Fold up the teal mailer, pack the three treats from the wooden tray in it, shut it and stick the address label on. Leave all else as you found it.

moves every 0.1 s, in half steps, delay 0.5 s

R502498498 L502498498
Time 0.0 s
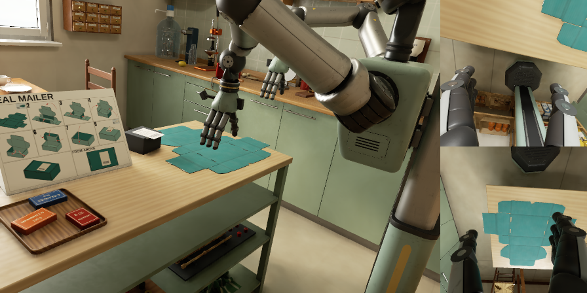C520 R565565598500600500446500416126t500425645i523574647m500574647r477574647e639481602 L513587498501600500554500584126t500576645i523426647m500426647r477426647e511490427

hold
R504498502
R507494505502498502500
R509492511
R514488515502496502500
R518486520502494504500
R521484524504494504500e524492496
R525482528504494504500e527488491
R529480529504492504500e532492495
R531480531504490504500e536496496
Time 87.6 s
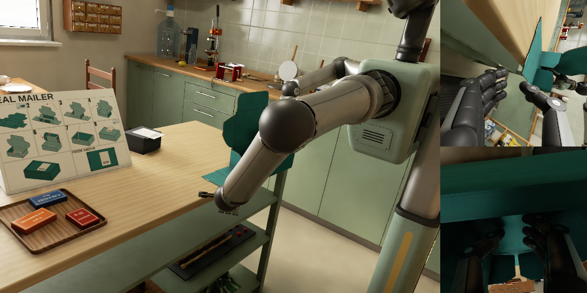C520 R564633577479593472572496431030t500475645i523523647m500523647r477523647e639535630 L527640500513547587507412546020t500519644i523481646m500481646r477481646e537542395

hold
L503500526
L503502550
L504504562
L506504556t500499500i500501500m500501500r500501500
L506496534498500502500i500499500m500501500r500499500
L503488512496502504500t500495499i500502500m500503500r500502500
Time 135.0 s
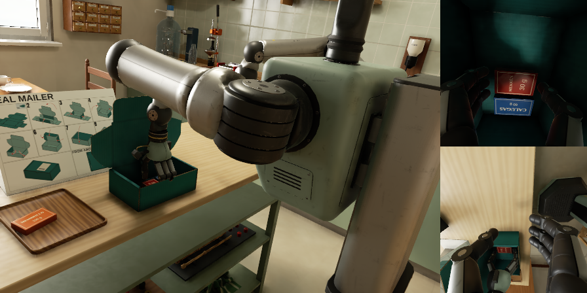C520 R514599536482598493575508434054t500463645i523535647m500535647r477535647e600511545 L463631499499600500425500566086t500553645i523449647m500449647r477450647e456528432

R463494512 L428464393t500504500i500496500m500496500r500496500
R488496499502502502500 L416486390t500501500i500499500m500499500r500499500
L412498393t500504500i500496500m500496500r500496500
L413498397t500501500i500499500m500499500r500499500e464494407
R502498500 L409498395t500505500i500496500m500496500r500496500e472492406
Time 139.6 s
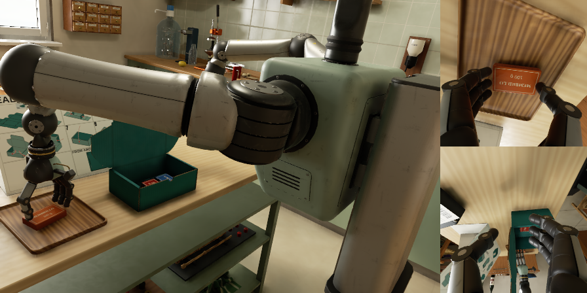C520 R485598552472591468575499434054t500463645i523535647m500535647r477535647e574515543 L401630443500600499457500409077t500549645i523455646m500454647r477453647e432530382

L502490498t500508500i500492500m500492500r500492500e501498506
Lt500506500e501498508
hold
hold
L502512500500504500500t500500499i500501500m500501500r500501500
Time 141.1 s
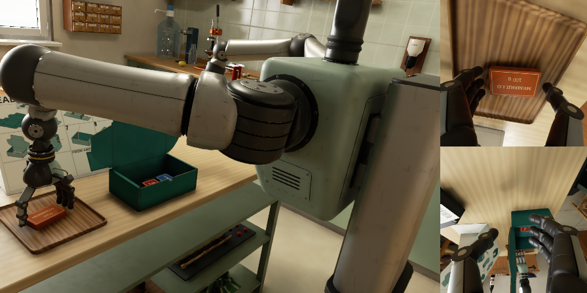C520 R485598552472591468575499434054t500463645i523535647m500535647r477535647e574515543 L400634443500600499453499412104t500562645i523440647m500440647r477440647e432530383

Lt500492501i500503500m500502500r500502500
Lt500481500i500507500m500506500r500506500
L502494498t500477499i500510500m500511500r500510500
L502470498t500478499i500515500m500515500r500515500
L504442500502504500500t500476498i500516500m500516500
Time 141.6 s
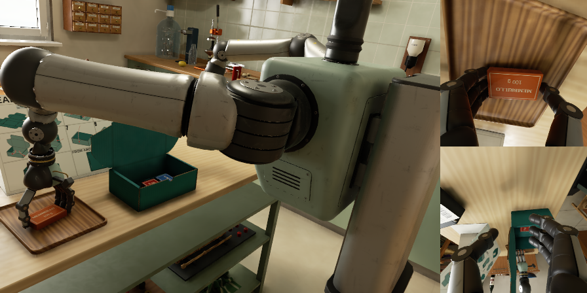C520 R485598552472591468575499434054t500463645i523535647m500535647r477535647e574515543 L401636443500600499453499412087t500554645i523450646m500450647r477450647e432532383

L512432501502524500500
L520436500500548500500t500475498i500514500m500514500
L526454501498568500500e505464506
L531470505498582500500e507464505
L533478505500588500500e506468503
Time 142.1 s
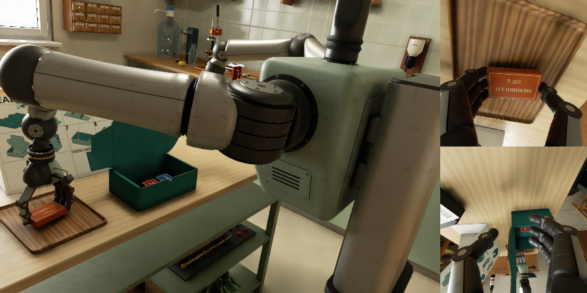C520 R485598552472591468575499434054t500463645i523535647m500535647r477535647e574515543 L400632443500600500453500412084t500552645i523450647m500450647r477450647e432530382

L532478503500588498500
L532476503500588498500
L532478503500588500500
L533478505500588500500
L535478504500586500500e509470511
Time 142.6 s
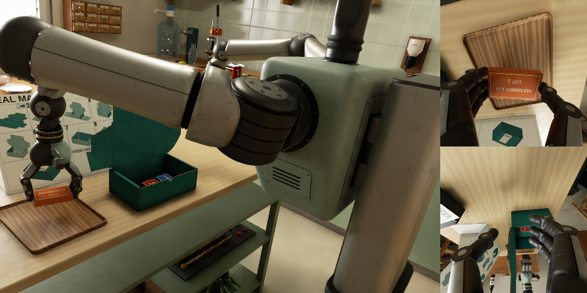C520 R485598552472591468575499434054t500463645i523535647m500535647r477535647e574515543 L406619444499600500413499451084t500552645i523450647m500450647r477450647e433520379

L540480516500578500500
L547484529500564500500
L564492556500538500500
L577498580500514500500
L584500594
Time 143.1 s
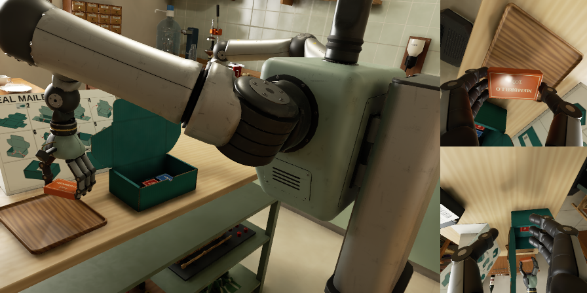C520 R485598552472591468575499434054t500463645i523535647m500535647r477535647e574515543 L414614445500600500403500524084t500552645i523450647m500450647r477450647e435513378

L587500598e529502602
L584500594
L582504590
L562506578
L540508560
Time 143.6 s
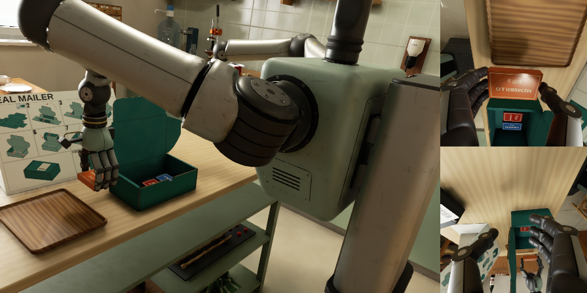C520 R485598551472591468575499434054t500463645i523535647m500535647r477535647e574515543 L431612459500600500425500566084t500552645i523450647m500450647r477450647e438508388

L519504532
L505500508
L500498496
hold
hold
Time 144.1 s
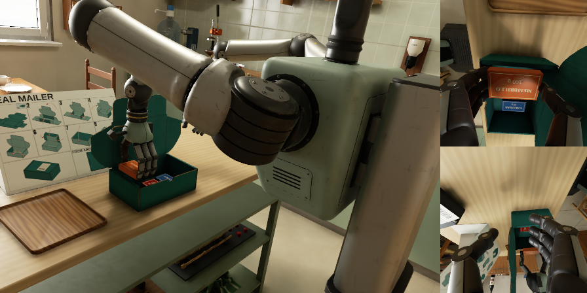C520 R485598552472591468575499434054t500463645i523535647m500535647r477535647e574515543 L451613483500600499425500566084t500552645i523450647m500450647r477450647e446510413

hold
L498514498
L498532500
L498550500
L498560498
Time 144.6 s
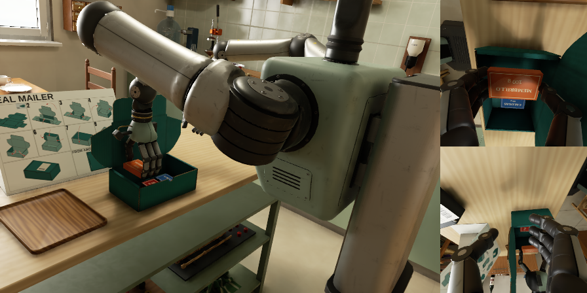C520 R485598552472591468575499434054t500463645i523535647m500535647r477535647e574515543 L452614486500600500425500566084t500552645i523450647m500450647r477450647e448512417

L500566498
L500562498
L500548496
L502532496t500481499i500511500m500510500r500510500
L502514498t500494500i500504500m500504500r500503500
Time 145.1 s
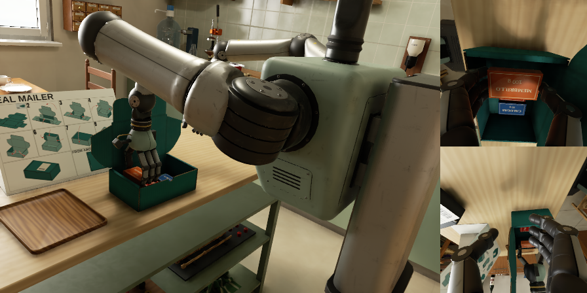C520 R485598552472591468575499434054t500463645i523535647m500535647r477535647e574515543 L452622487500600500425500566084t500552645i523450647m500450647r477450647e448516419

Lt500501500i500499500m500499500r500499500
hold
Li500499500m500499500r500499500
Lt500501500i500499500m500499500r500499500
Lt500502500i500497500m500497500r500497500
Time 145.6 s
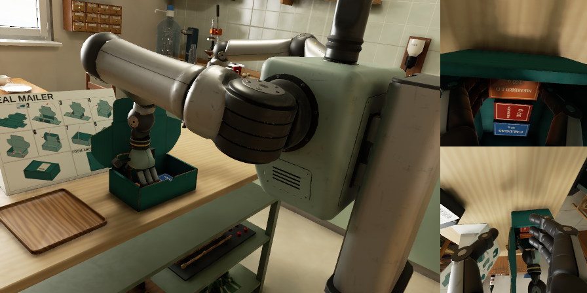C520 R485598552472591468575499434054t500463645i523535647m500535647r477535647e574515543 L452636487500600500425500566084t500553645i523450647m500450647r477450647e448525421

Lt500504500i500496500m500496500r500496500
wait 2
L500500496t500501500
L500506496
L500510496t500499500
L502508498
hold
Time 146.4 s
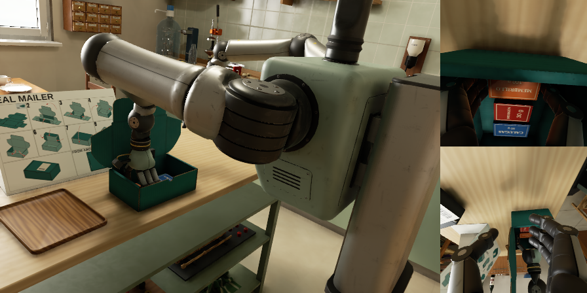C520 R485598552472591468575499434054t500463645i523535647m500535647r477535647e574515543 L452636487500600500425500566095t500558645i523445647m500445647r477445647e448526421

L502506496500502502500
hold
L502506496500500502500
R500498496
R490502485
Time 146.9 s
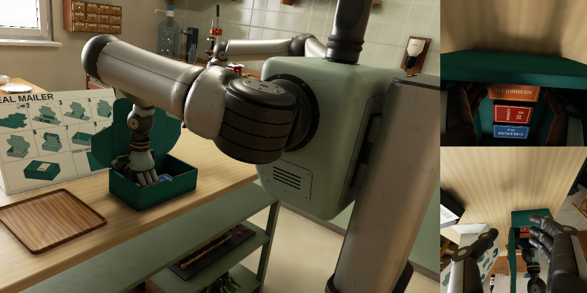C520 R485598552472591468575500434054t500463645i523535647m500535647r477535647e574515543 L452637487501600500425501566095t500558645i523445647m500444647r477444647e448527422

R479506472
R468510459 Lt500500499
R463512450
R482510446502500502500
R506504445504500504500
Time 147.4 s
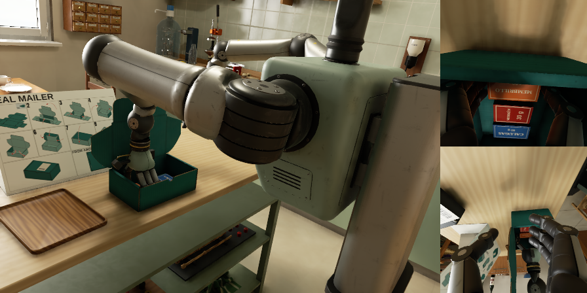C520 R485598552472591468575499434054t500463645i523535647m500535647r477535647e574515543 L452637487501600499425501566095t500557645i523445647m500444647r477445647e448527422

R527500447505500508500 L502506496
R533500446507500509500 Lt500500501
R526502443509500511500
R513502436511500513500
R497506434516498516500
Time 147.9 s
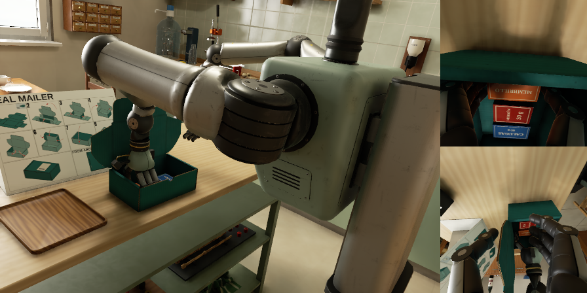C520 R478601540472591469575501434054t500463645i523535647m500535647r477535647e570517543 L452637487501600499425501566095t500557644i523444647m500444647r477444647e448527422

R481508434522498520500e498504500
R464510439528500521500t500505500e471498495
R448510445532502519500 Lt500501500
R441510456530500513500t500507499 Lr500503501
R441506474525500507500
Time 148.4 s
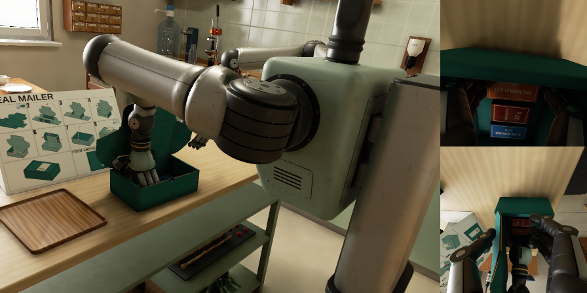C520 R484602526462590478573515434057t500460645i523535647m500535647r477535647e583519546 L452637487500600499426501567096t500557645i523444647m500444647r477443646e448527422

R440504488521502504500t500507499
R446502500516502502500 Lt500500499m500501500
R462502502510500501500
R486502499
R519500490494494499500
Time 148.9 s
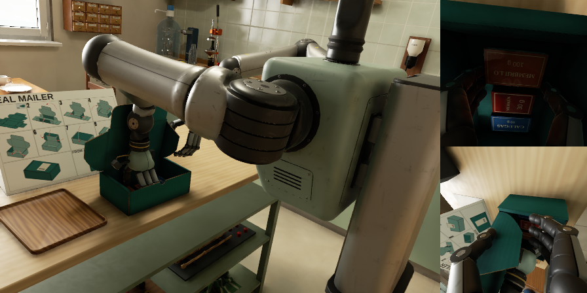C520 R473605515449586503567542439057t500461645i523535647m500535647r477535647e576519545 L451637486500600499425501566096t500558645i523444647m500444647r477443646e448527421

R550498483486492497500t500502500 L504504498
R571492485477492494500t500502500e573502523 L504488498e504488504
R580486498471492489500e585500521 L504470498t500500501
R581474522466492485500t500501501e590498517 L504444498r500499500
R574466534470496481500t500502501i500498500m500498500r500498500 L502430498
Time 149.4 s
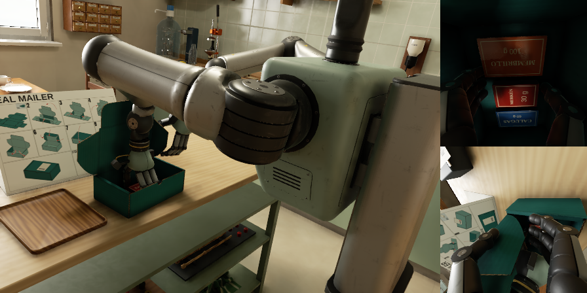C520 R464605516447584511565548441053t500465644i523535647m500535647r477535647e564519541 L451637487501600499425501567096t500558644i523444647m500444647r477445647e448527422

R556486496493502475500t500502500 L500424498
R528512445519506468500t500506499i500496499m500496499r500496499 L497426492t500498500i500502500m500502500r500501500
R482526423525506469500t500502500i500497500m500497500r500497500 L484436461t500497500i500501500r500500499
R441526432517506472500t500503500i500495500m500495500r500495500 L469448435t500492500i500504500m500504500r500503500
R424528446509504475500t500502500i500495500m500495500r500495500 L460462422t500498500i500503500r500502500
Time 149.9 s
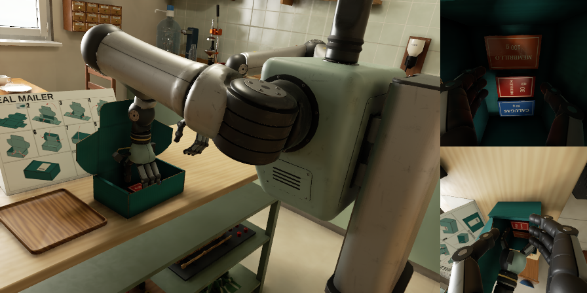C520 R484601517454588487572528436052t500466645i523535647m500535647r477535647e584519546 L452629487500600500425500566096t500558645i523444647m500444646r477445647e448522421

R423534460504502479500t500503500i500498500m500498500r500499500e370502433 L455472420t500497500i500505500m500505500r500505500
R434550487500502484500t500511498i500495499m500495499r500496499e400522444 L455480418t500498500i500505500m500505500r500505500
R445566508497502486500t500502500i500497500m500497500r500497500 L452480423502500498500i500505500m500505500r500505500
R467584513t500504500i500495500m500495500r500496500 L444476444517500486500t500497500i500505500m500505500r500505500
R486588505t500502501i500496501m500496501r500496501 L438470466529500473500t500496500i500505500m500505500r500505500e474516390
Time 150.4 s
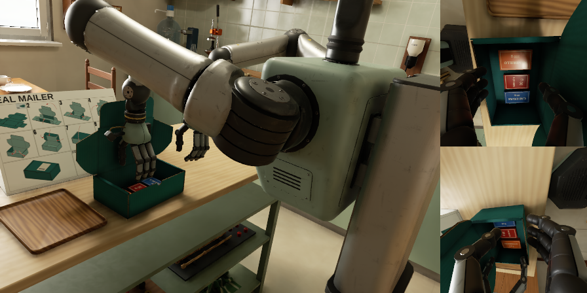C520 R482605504478598498574515435043t500470645i523530647m500530647r477530647e564513539 L448612478500600500425500566089t500554645i523447647m500447646r477446647e445511411

R500572500500500500500i500495500m500496500r500496500 L435466477537500466500i500505500m500505500r500505500e481524399
R504548500t500502500i500499500m500498500r500499500 L436466487537500468500t500495500i500505500m500505500r500505500
R504524500t500508498i500496499m500495499r500496499 L441472512528500477500t500493500i500505500m500505500r500505500
R504508502t500501500i500499500m500499500r500498500 L446482540515500486500t500495500i500505500m500505500r500505500
Rt500499500m500500501 L455490553506500495500t500494500i500505500m500505500r500505500
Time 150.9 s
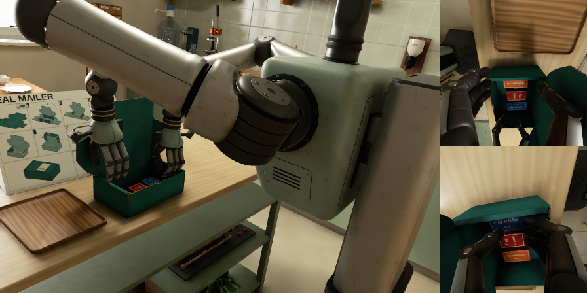C520 R468623503491600497574505433031t500475644i523525647m500524647r477525646e540520527 L433606460507599508425500566079t500551645i523454646m500454646r477453647e437507387

Rt500497501 L467494550i500505500m500504500r500505500
Ri500501500m500502502 L483496528t500495500i500503500
Ri500502500 L497496508500500500500t500498500r500502500
Rm500503502 Lt500492499i500505500m500505500r500504500
Rm500504502 Lt500499500i500501500m500501500r500501500
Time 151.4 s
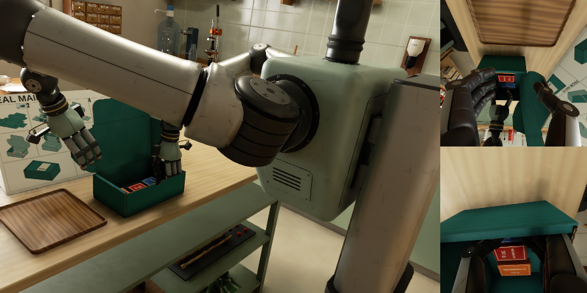C520 R468631502491600497575504434022t500480644i523520646m500520645r477521646e537527526 L417599463528591531425500566065t500543645i523461646m500461646r477460647e434513374

Ri500502501m500504503
Rm500505503 Lt500502500i500498500m500498500r500499500
R502502498 L505500491t500502500
R500496498 L509498475t500502500
R496490496i500502500m500506503 L504494457498500498500t500502500
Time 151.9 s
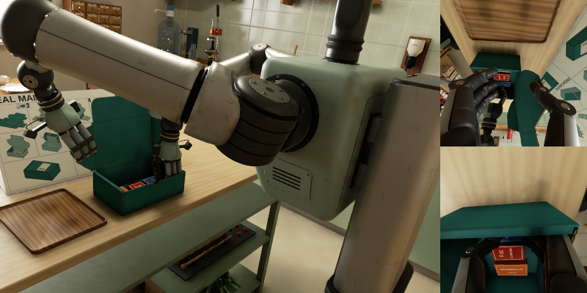C520 R467631503492600497574504433023t500478645i523520646m500519645r477521646e537527526 L413598468528591531425500566054t500537645i523465647m500465646r477465647e435513382

R489484493 L488492445495500494500
R485484490m500502501 L471496453493500493500t500501500
R483492488i500499500m500498499 L458500480493500493500
R485504490m500497498 L459502510
R491514493 L466502526
R498518498 L480500522
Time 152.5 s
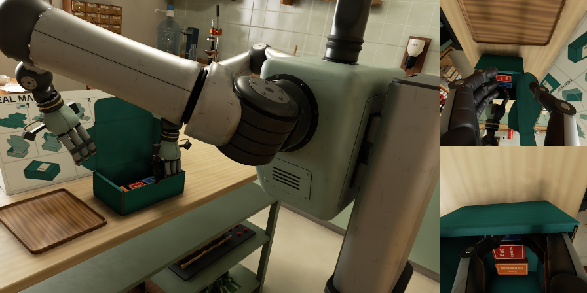C520 R467631502491600497574505433026t500478645i523522647m500522648r477521646e537526525 L414598463528591531425501566054t500537645i523465647m500465646r477465647e435513377

R502516498 L495498511
R504516498 L502498502500500500500
R502514500
hold
Ri500503503 L502500502
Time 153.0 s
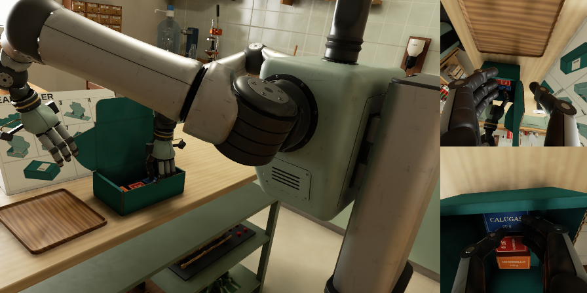C520 R462630500491600497575505434026t500478645i523521647m500521647r477521646e533527522 L403598460533590527425507566055t500537645i523465647m500465646r477465647e436513386

hold
Ri500503503 L509500505
Ri500504503m500502501 L520504516502500502500
Ri500504504 L533510527505500506500
L544512538505500508500
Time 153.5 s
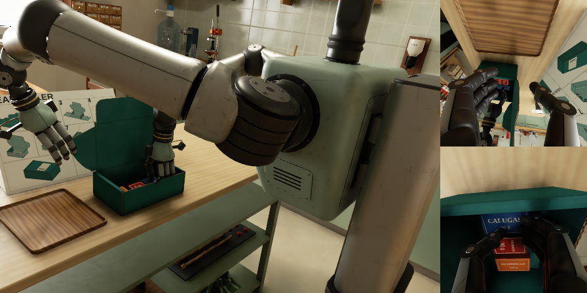C520 R462631499492600497575504433025t500478645i523519645m500520646r477521646e532528521 L402598461533590527426507566055t500537645i523465647m500465646r477465647e436514390

Ri500505504 L551512531505500508500
L555510510505500506500
L555506490507500505500e494500444
Ri500506504 L552500476509500507500e495502432
L558500478509500511500t500499500e497506432
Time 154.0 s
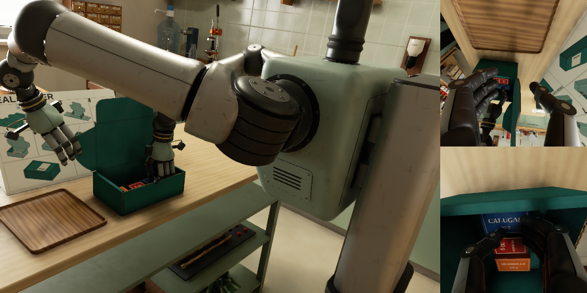C520 R462631499492600497574504433025t500478645i523520645m500521646r477521646e532528521 L406600464531591529425505566055t500537645i523465647m500465646r477465647e436514387

L561502490509500511500e498508444
Rm500499500 L565506503512502515500t500497500e500510458
Ri500507504 L562508520516502522500t500496500e499514470
L556508532517502526500e499510488
L544510540515500527500t500496499e499502512
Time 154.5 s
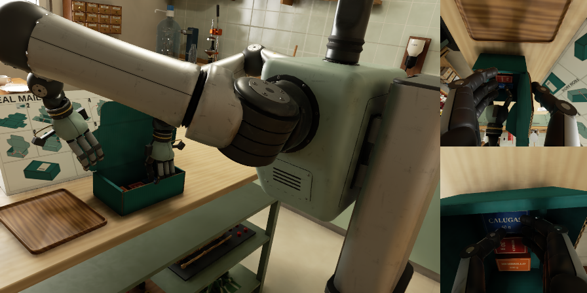C520 R462631499492600497574504433026t500478645i523520646m500521647r477521646e532528521 L419602466526591533425497566056t500538645i523465647m500465646r477465647e434516374

Ri500508504 L528506533508500521500e498502520
L512502519503500512500t500497500e497504514
Le499500506
hold
Ri500509504 Lt500501500
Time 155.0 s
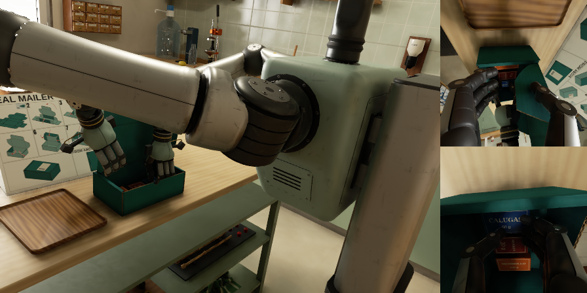C520 R462631499492600498575504433026t500478645i523520646m500521647r477521646e532528521 L435603467509589545428474564056t500539645i523464647m500464646r477465647e434518363

hold
Ri500509503 L505502514500500504500t500502500
Ri500510503 L511504531503496514500t500502500
L511504543502496518500t500503500
L505504546500496516500
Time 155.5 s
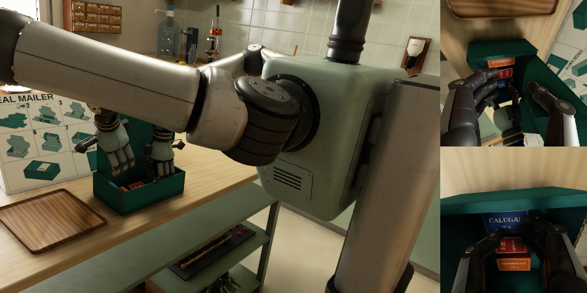C520 R462631499492600498574504433025t500478645i523520647m500521647r477521646e532528521 L438604472500587549430465562052t500534645i523464647m500464646r477465647e433518365

L495502547499496514500t500503501
L486504544499496514500
Ri500510504 L485502532501496510500
L492500517
L503498490500502496500t500502500
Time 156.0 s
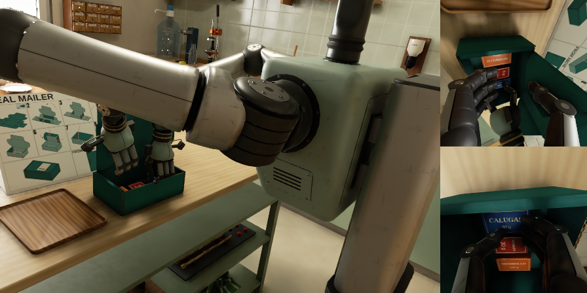C520 R462631499492600498575504433025t500478645i523520646m500521647r477521646e532528521 L439605475494586550431460560053t500535645i523464647m500464646r477465647e433518371

L518496460501504490500t500503500
R504506500 L522492437500506480500e497500430
R502494502 L516488424495508470500
R500474504 L498478420490506465500
R498452504 L477466418488504465500
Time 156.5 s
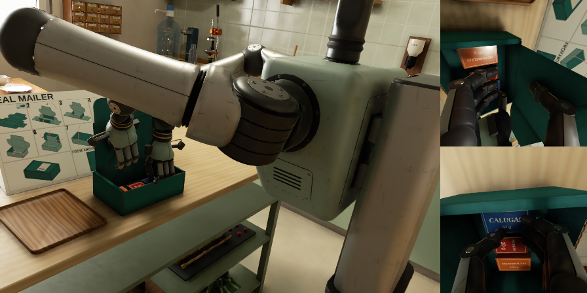C520 R462631499492600498575504433025t500478645i523521646m500521647r477521646e532528521 L436606486482585550434452558054t500536645i523464647m500464646r477465647e434517381

R497440506i500496498 L495474432482500480500t500496500i500503500m500503500r500502500
R496438504i500492497e504462496 L538502458474496505500i500502500m500502500
R522440514t500497500i500495497m500503500r500503500 L562518498472494519500t500490498i500505499m500505499r500505499
R559442526t500499500i500496499m500500499r500501500 L559522530472494517500t500498500i500502500m500502500r500503500
R585452541t500497500i500501499m500503500r500503500 L548522553473496511500t500497500i500505500m500504500r500505500e513470639
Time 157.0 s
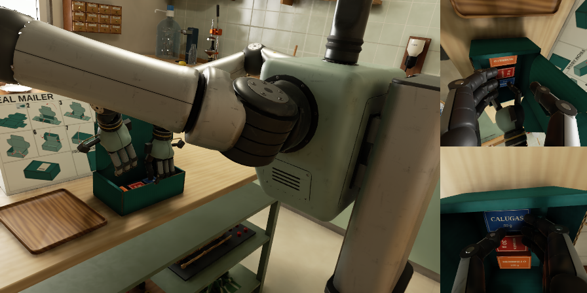C520 R461629500492600497575504434025t500478645i523528650m500521647r477521646e533526522 L439603470503588547429469563056t500539645i523464647m500464646r477465647e434517363

R590464551i500500499m500501500r500501500 L539522566477496508500t500496501m500504501r500504501
R586476557t500496500i500503500m500504500r500503500 L523530564481496506500i500504500m500504500r500505500
R587480561i500502500 L499542552484498502500t500495500i500505500m500505500r500505500
R569476567487500509500t500497500i500503500m500504500r500503500 L484554540488500499500t500495500m500505500r500506500
R544466574468498523500m500502500e632518551 L481564526492500501500t500495500i500504500m500505500r500505500
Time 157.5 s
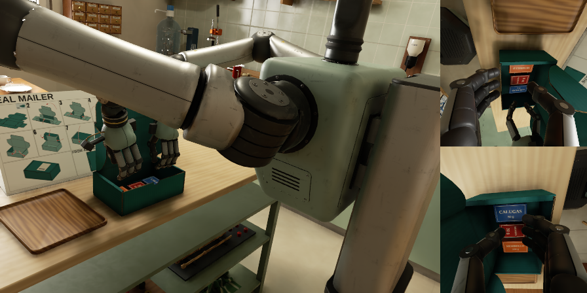C520 R466612503491600497575505434028t500476645i523523647m500522647r477522646e540516526 L446604462501596528426482565047t500533644i523468646m500468646r477468646e435512372

R518464577463498528500t500497500i500503500m500503500r500503500e612524537 L488570515t500495500i500504500m500505500r500504500
R493468571466498526500t500494500i500506500m500506500r500506500e560524518 L496574504t500496499i500502500m500502500
R471478551478498516500t500491500i500509500m500509500r500509500 L498566498t500489497i500505499m500505499r500506499
R457486531m500507500 L498550496t500499500i500502500m500501500r500501500
R463492512 L499528494t500496499i500502500m500502500r500502499
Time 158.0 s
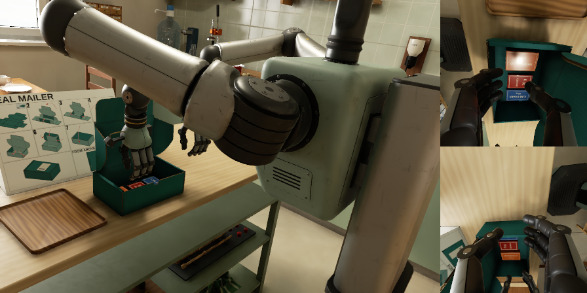C520 R488605519487599494574505433035t500473645i523525646m500526647r477525647e566512540 L449614477497599511425491566036t500528645i523474646m500474646r477475647e440513402

R484496502 Lt500503501i500498502m500499501r500498500
R498500500
Lm500497502
Li500496503
Li500495503m500496502
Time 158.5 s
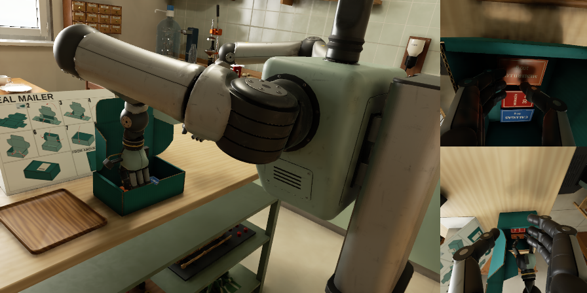C520 R486598535470590470575503434049t500466645i523532646m500533647r477533647e580517545 L448631480496600509426491566023t500520644i523479646m500479646r477481646e441523408

Lr500498500
R498500496 Li500494503m500496502r500498501
Li500494504m500495502r500498501
Li500493504r500498501
L500512496m500495502r500499500
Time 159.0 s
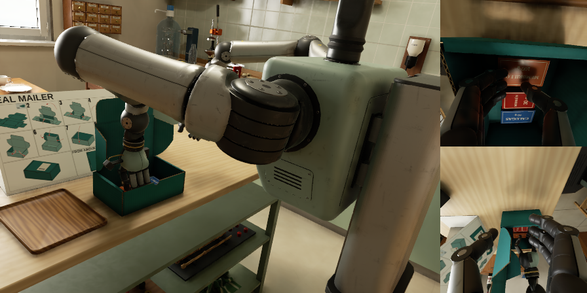C520 R483598536470591470575503434055t500463645i523535646m500535647r477535647e578516544 L448632479496600508425492566023t500522645i523482645m500481646r477480646e441523409

Li500492504r500500499
R496500496 Lm500494502
R485504488 Lr500501500
R470508479502500502500 Li500492503
R457512470
R454516461502500504500 Li500491503
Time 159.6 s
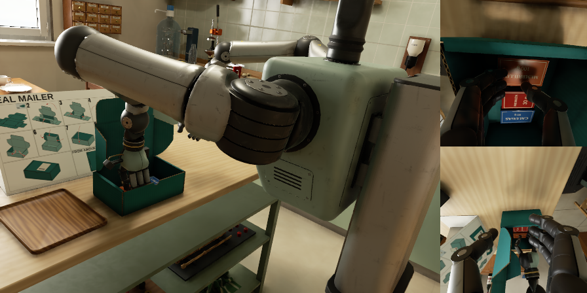C520 R482598536470591470575503434055t500463645i523535646m500535647r477535647e577517544 L448632480496600508425491566024t500522645i523481646m500480646r477478647e441523409

R473512449505500506500 Li500491504m500494502
R498504440507500507500
R508502439507500509500 Li500491504
R504504441511500511500
R492506441516500516500
